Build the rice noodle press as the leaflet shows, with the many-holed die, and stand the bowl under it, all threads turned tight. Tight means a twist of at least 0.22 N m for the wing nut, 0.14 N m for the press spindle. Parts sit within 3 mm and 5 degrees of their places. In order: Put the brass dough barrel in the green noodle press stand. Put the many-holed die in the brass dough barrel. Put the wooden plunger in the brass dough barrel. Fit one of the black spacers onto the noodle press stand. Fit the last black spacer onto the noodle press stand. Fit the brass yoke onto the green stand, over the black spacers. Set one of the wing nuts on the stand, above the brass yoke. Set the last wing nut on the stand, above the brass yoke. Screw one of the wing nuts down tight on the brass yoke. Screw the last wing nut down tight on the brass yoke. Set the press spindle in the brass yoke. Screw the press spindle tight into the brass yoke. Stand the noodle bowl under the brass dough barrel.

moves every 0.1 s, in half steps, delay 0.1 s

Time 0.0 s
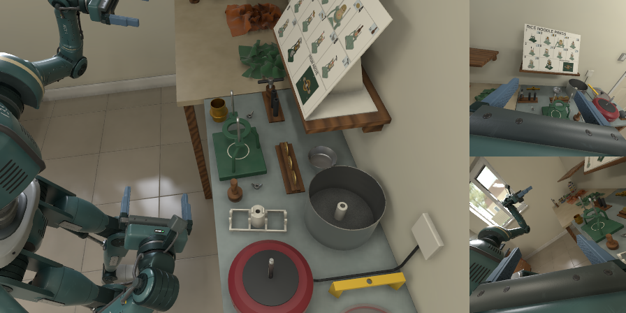C551 R454657352484517597590542508110e402688279 L435624480598520492491505400110e353680503

hold
Le511506496
Le530516487
Le546522480
Le551522476
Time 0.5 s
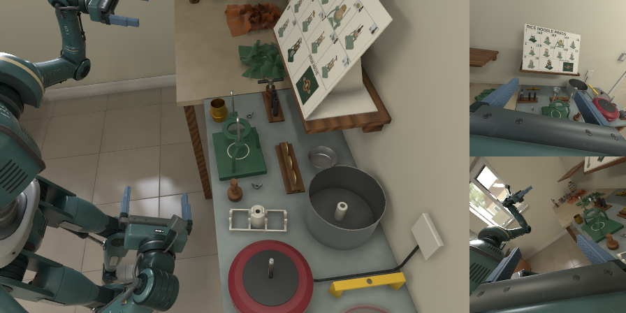C551 R454657352484517597590542508110e402688279 L435624480598519492491505400110e358683500

L500500500500500500470e552520474
L502504499506508506500e537506485
L505512492513522513500
L509522488523536526500
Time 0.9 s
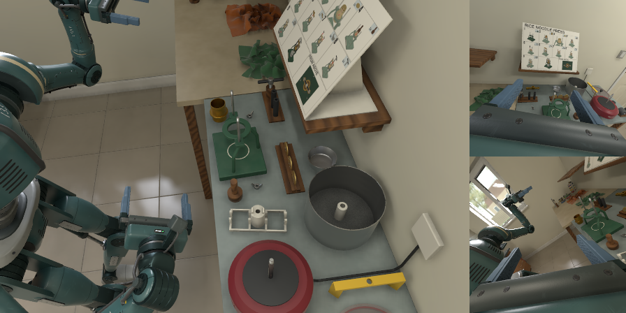C551 R454657352484517597590542508110e402688279 L435625480596524486484508402086e366684497

L511528484534546538500
L510532482539546546500e487408549
L507532484539542549500e495398543
L504532488530536547500e496400533
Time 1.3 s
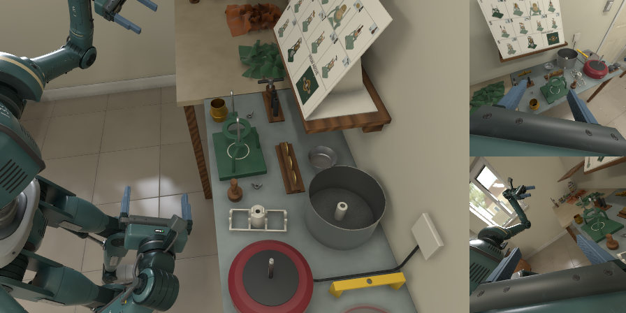C551 R454657352484517597590542507110e402688279 L438631476576557469449522417080e364666506

L503532489518534543500e501414521
L511538479499530538500e511450507
L529546462478528534500e539488491
L539544451459518522500e526520489
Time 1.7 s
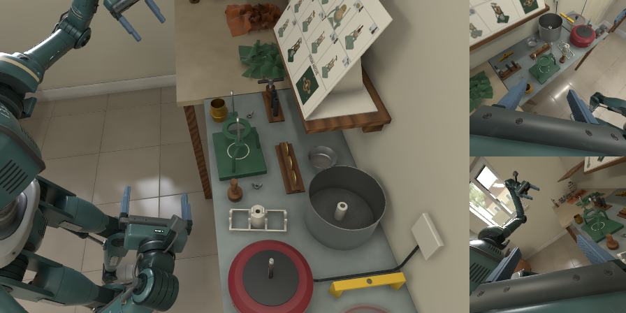C551 R453656352484517597590542508110e402688279 L440639471548575455427506432080e367655508

L536530455443504502500
L529516466432492487500
L522506475429486482500e438564497
L521504481431484483500
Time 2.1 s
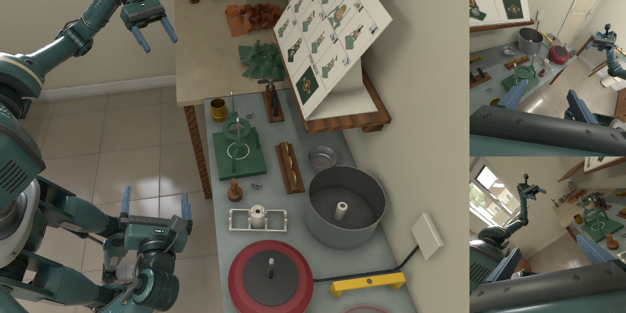C551 R453656353484517597590542508110e402688279 L447643463551546427428478435080e360665507

L523504479428482485500
L528506476420478487500
L539514472421470500500
L548526464432462515500
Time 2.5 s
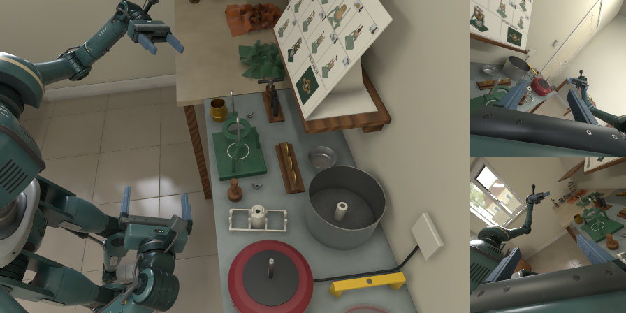C551 R454657353484517597590542507110e402688279 L453645459566500425436448443080e354687498

L547532462453460526500
L538532470472462531500e472460531
L524526478488470530500e480426549
L514522485498478527500
